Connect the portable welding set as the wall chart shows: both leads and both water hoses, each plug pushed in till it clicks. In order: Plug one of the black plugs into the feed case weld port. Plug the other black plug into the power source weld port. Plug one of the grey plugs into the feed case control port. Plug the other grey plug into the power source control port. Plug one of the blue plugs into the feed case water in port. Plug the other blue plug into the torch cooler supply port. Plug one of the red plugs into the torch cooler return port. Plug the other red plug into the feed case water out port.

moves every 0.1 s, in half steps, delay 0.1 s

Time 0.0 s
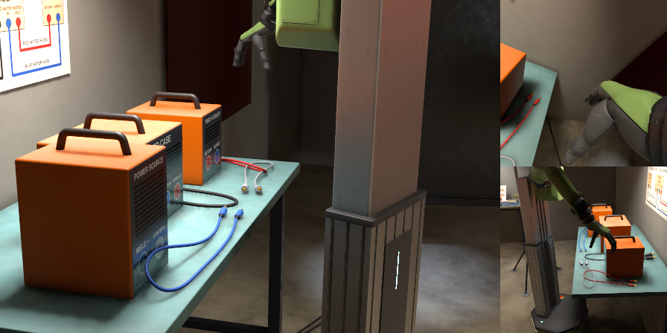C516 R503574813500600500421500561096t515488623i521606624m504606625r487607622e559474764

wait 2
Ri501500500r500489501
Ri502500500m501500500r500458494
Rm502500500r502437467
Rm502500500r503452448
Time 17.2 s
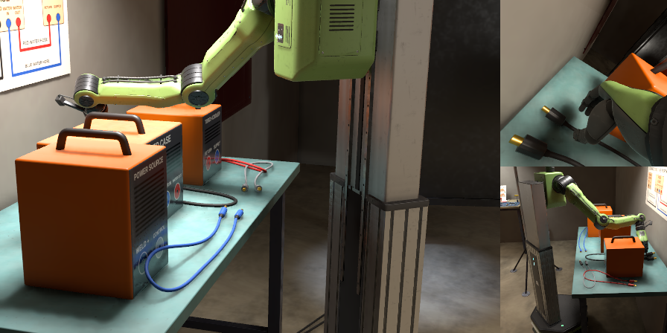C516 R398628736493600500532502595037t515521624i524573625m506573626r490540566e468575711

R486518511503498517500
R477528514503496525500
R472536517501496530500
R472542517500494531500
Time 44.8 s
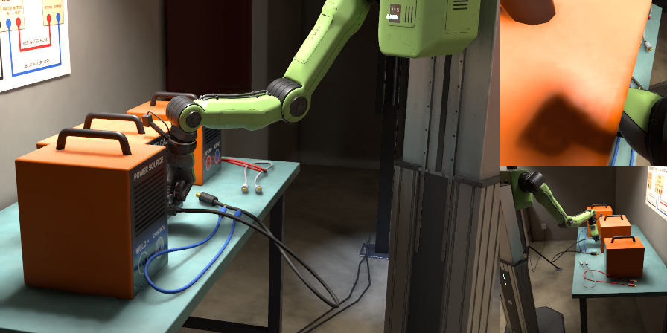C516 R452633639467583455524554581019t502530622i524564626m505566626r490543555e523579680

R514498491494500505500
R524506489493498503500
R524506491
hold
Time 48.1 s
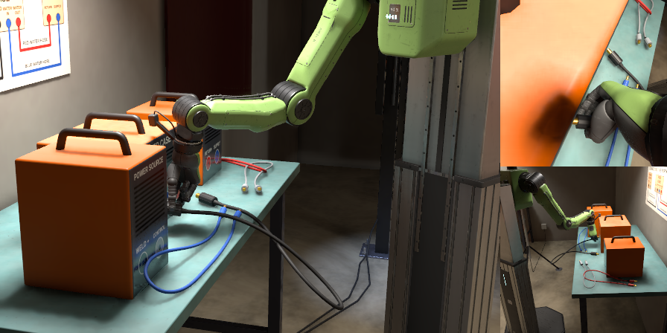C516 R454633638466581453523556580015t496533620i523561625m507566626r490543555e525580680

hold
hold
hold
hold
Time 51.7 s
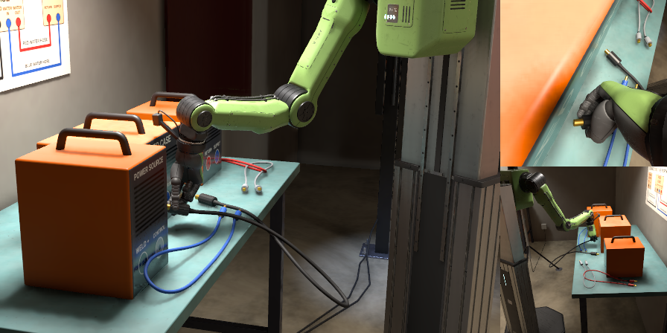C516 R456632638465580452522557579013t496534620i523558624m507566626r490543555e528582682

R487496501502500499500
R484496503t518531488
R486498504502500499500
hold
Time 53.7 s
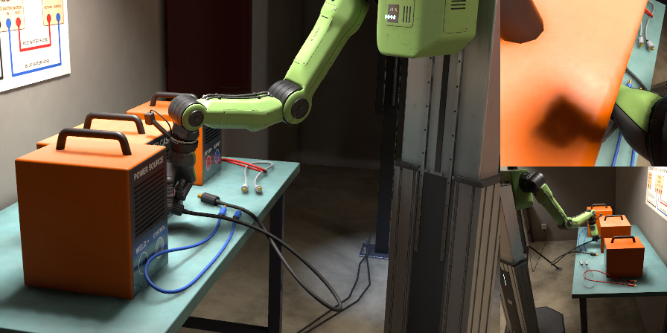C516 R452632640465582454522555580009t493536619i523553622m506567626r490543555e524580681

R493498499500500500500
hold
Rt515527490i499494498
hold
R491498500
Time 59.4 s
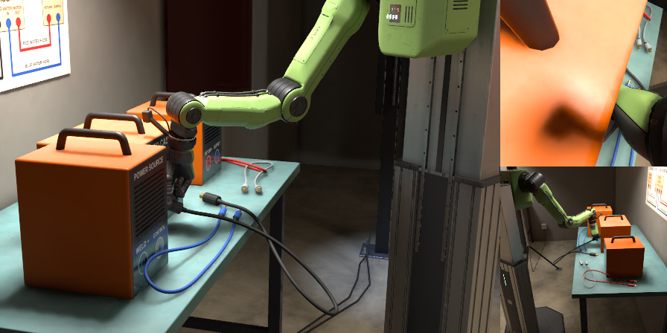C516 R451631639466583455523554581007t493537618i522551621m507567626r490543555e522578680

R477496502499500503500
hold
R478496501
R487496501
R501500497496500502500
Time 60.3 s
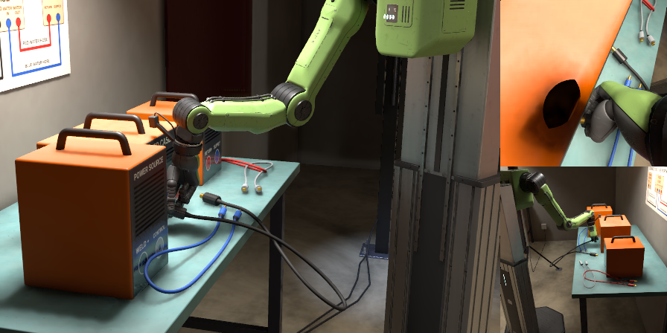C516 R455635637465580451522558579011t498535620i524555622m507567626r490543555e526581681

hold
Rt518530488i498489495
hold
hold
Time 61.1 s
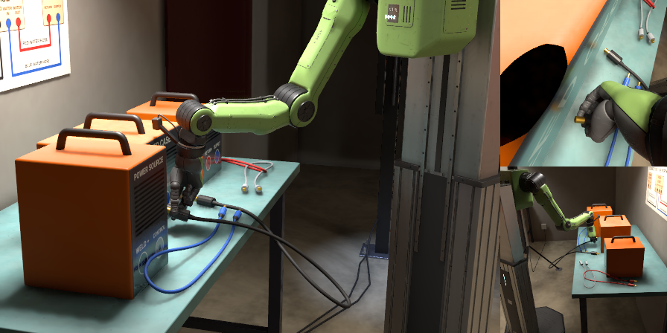C516 R456635637465580451522558579011t497535620i523555622m507567626r490543555e528582681

R486496502502500499500t516529488
R486498502
R490500502
R496500502500500500500
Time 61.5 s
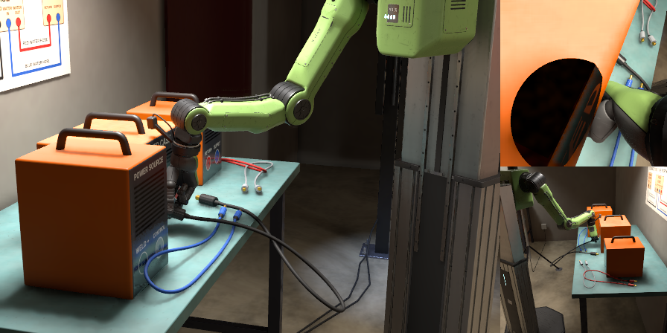C516 R453634637465581452522557579010t496535620i523554622m507567626r490543555e525580680

hold
Rt516528489
hold
hold
R497500499
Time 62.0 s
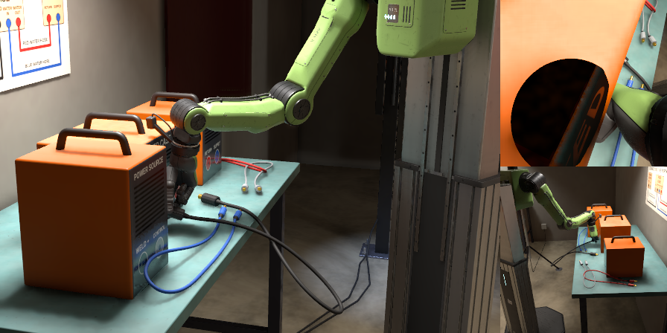C516 R453634638465581452522557579010t496535620i523554622m507567626r490543555e525580680

R494500501500500500500t515528489
R494498501
hold
hold
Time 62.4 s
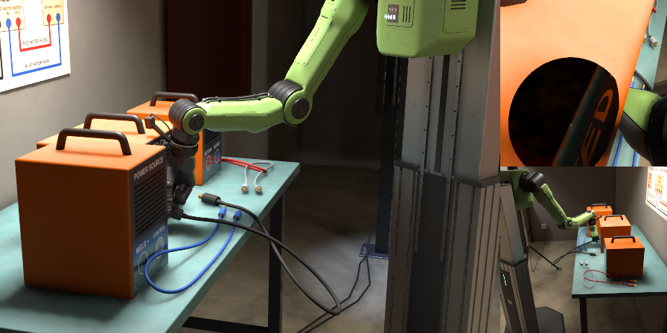C516 R452634638465581453522556580010t495536619i523554622m507567626r490543555e524580680

hold
hold
R496500500
R492500502502500499500t514528490m499481492
R492500502
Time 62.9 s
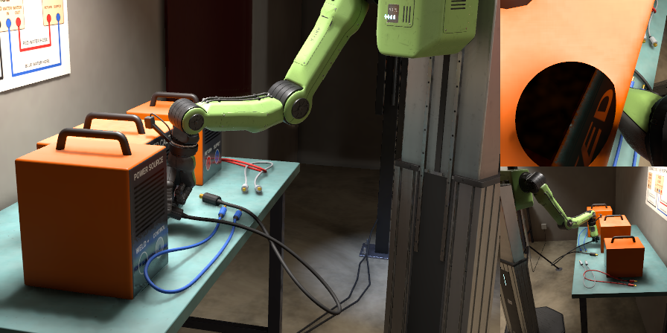C516 R451634638465581453522556580009t495536619i523554622m507567626r490543555e524579680

hold
hold
hold
hold
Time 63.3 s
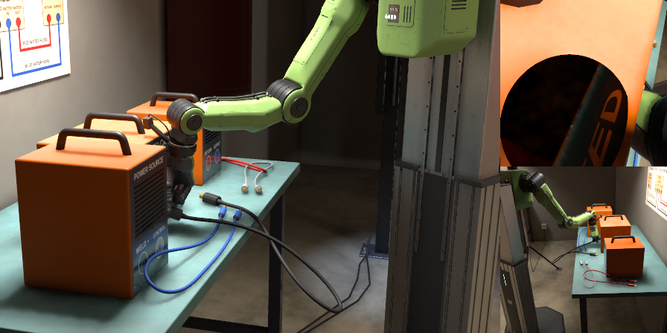C516 R451634638465581453523556580008t494537619i522553622m509567626r490543555e523579680

R491498500
R486498502
hold
hold
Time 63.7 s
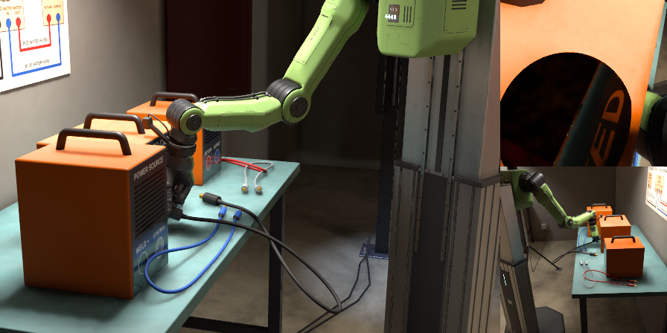C516 R451634638466582454523555580007t493537619i522552621m509567626r490543555e523579680

hold
hold
R483498501
R479498503501498502500t518526491i499492497
R478496504
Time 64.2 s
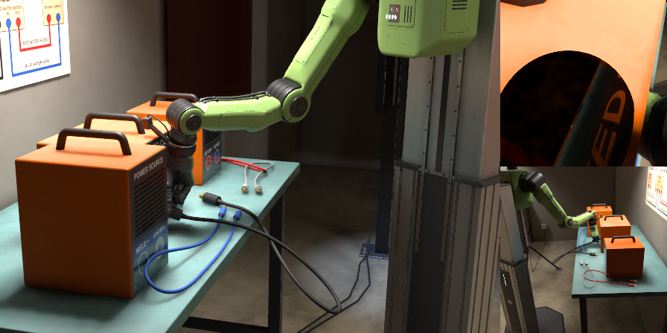C516 R451635638466582454523555580007t493537618i522552621m509566626r490543555e523579679

Rt524528489i499493497m497480490
hold
hold
R488496499497500504500
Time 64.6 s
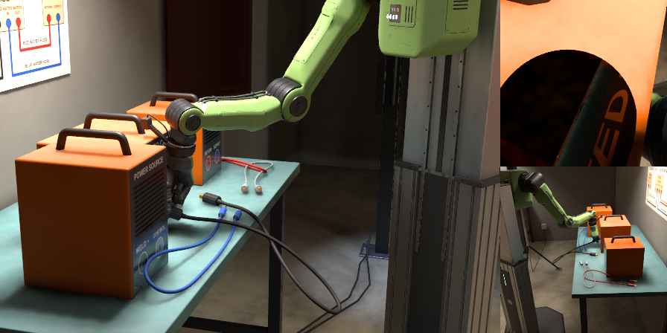C516 R451635639466582454523554581007t493536619i522552621m509566626r490543555e522578679

R498496496
hold
R497498499
hold
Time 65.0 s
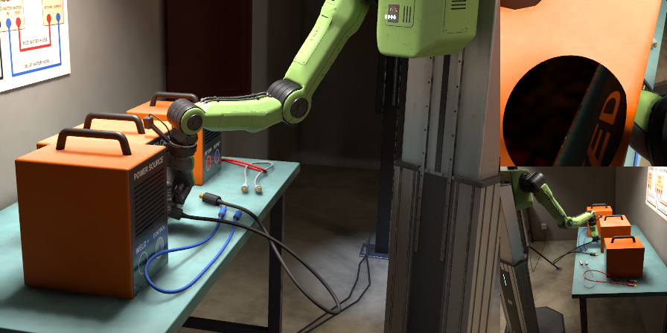C516 R451634638465581453523556580008t494536619i522553622m509566626r490543555e524579680

hold
hold
hold
R503496496500500500500
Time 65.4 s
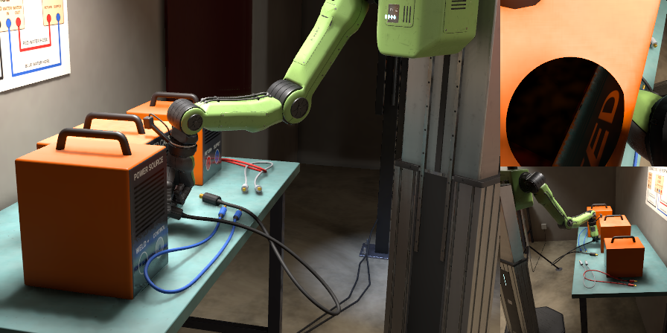C516 R451634638465581453522556580008t495536619i522553622m509566626r490543555e524579680

R511496495
R521496492497498499500
R525496493
R520496495499500498500
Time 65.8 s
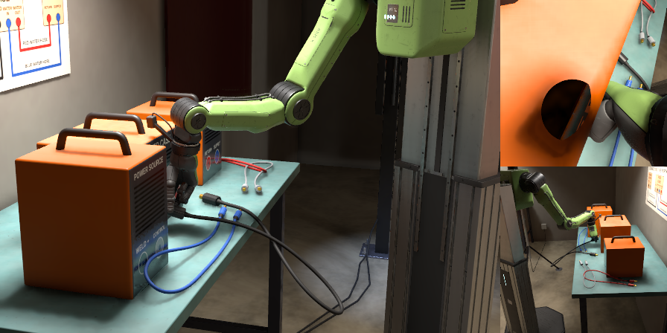C516 R454634637466581452522557579009t496535620i523553622m509566626r490543555e525580680

Rt519529488i498491496m497481491
hold
hold
hold
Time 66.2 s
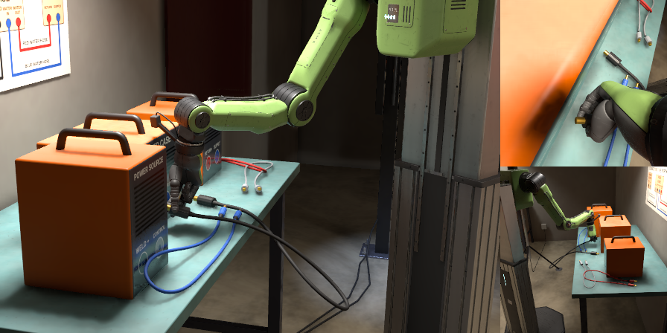C516 R455633637466581452523557579009t496535620i522554622m508566626r490543555e527581681

hold
R501500497499494503500
R501502497496490506500
R502506499495486509500
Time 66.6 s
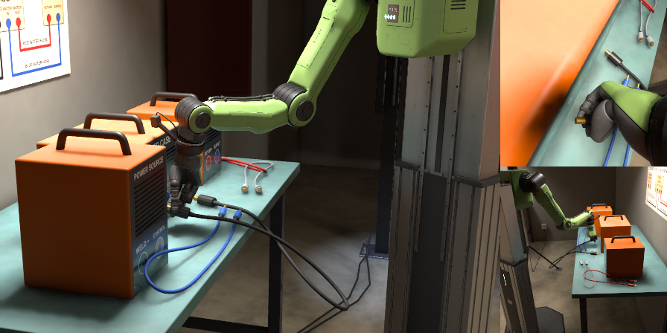C516 R455633637466580450519558579009t496535620i522554622m508566626r490543555e528582681

R503508501496484511500t518529489
R504510500494482511500
R506512499494480511500
R506518499496482511500
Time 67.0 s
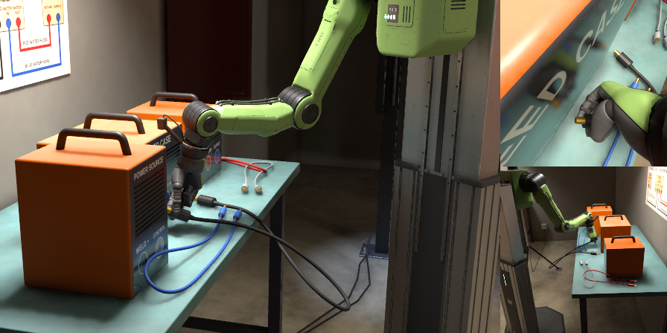C516 R456635637466576444506561579010t496535620i522554622m508566626r490543555e531584684

R505524502497486508500
R504524500498492505500
R503518501499496503500t516529488i498489495m498482492
R502510499
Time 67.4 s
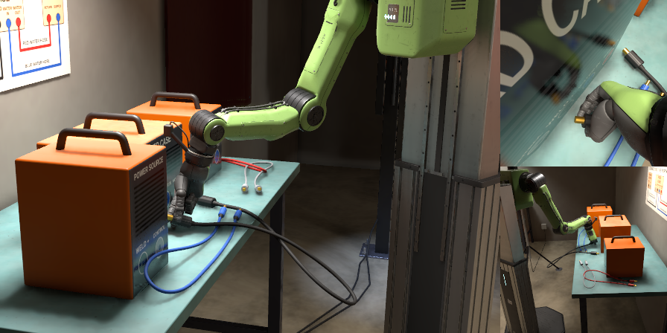C516 R457639636468573440496562578011t497535620i522555623m508566626r490543555e534585687

hold
Rt514530488
hold
hold
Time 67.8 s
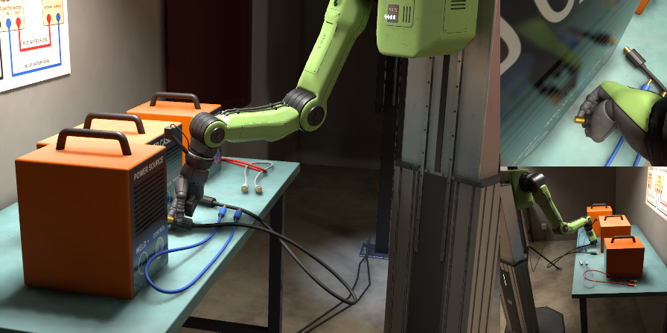C516 R457640636468573440496562578011t497535620i522555623m508566626r490543555e534586687

hold
Rt513529489m498483493
R499500503
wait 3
Rt506515496i499494498m499491497
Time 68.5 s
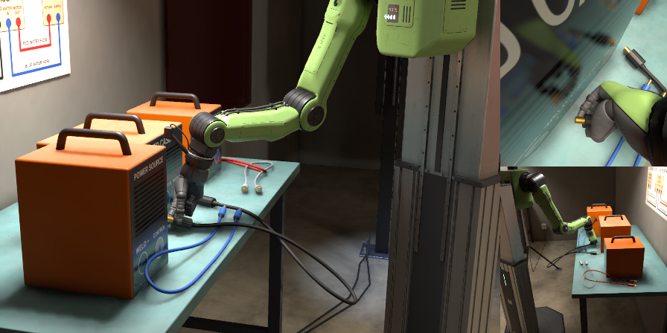C516 R457640637468573440496562578011t496535620i522555623m507566626r490543555e534586688

Rt500501500i500499500m500499500
Rt500499500i500501500m500502500
Rt500498500i500503500m500503500
Rt500497500i500504500m500505500
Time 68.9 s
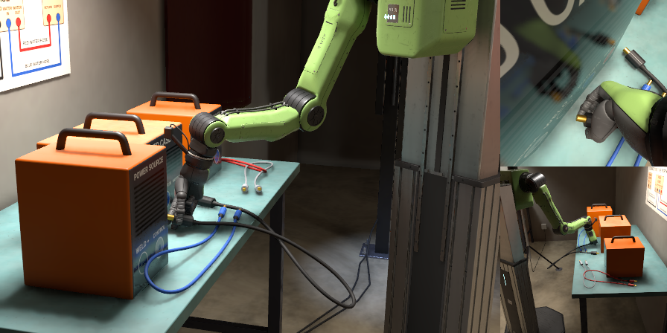C516 R457640637468573440496562578013t496533620i522556623m507567626r490543555e534586688

Rt505490502i500510501m500507500r500499503
Rt511488503i501516502m500507500r500498506
Rt514490503m499503499r500498507
Rt512495502i501506501r500499506
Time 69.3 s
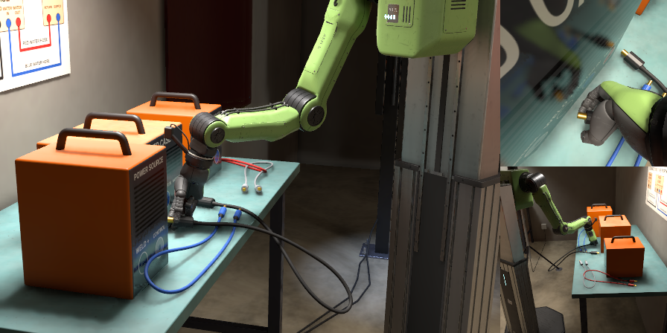C516 R457640637468573440495562578037t506521623i523573625m507574625r490541561e534586688

Rt508498501r500500502
Rr500500503
Rt502500500r500500503
Ri500501500r500500504
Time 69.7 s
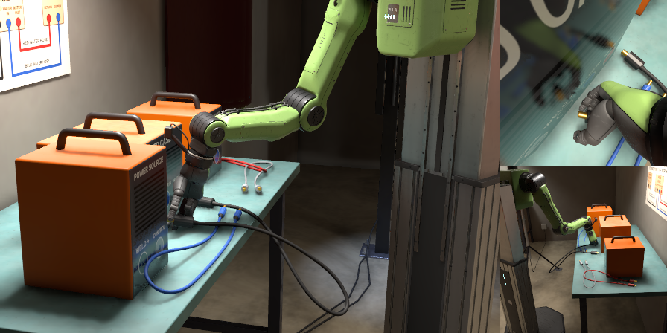C516 R457640637468573440495562578040t514519624i524574626m506574625r490540565e534586688

Rt501500500
Rm499501501r500500501
Rr500500499
hold
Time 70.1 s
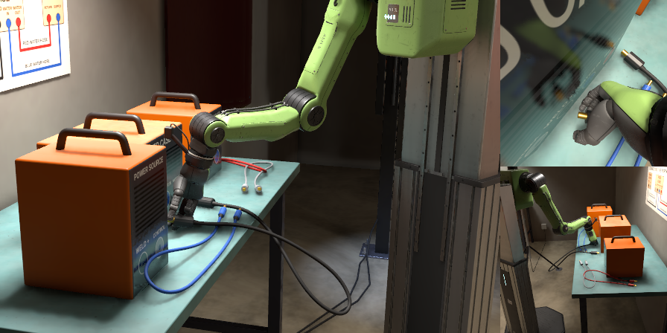C516 R457640637468573440495562578040t515519624i524574626m506574625r490540568e534586688

hold
Rm500501500
hold
hold
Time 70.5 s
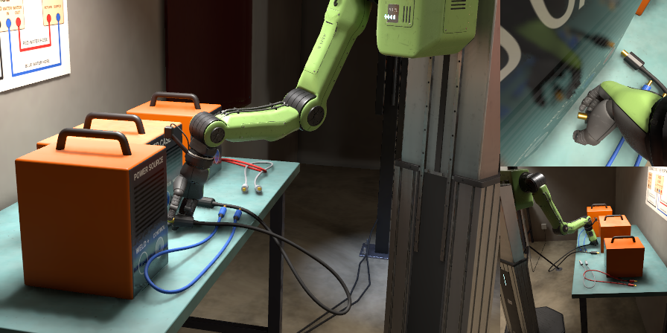C516 R457640637468573440495562578040t515519624i524574626m506574626r490540567e534586688

hold
hold
hold
R502498508499500503500t500498500i500502500m500504500
R504492518500500504500
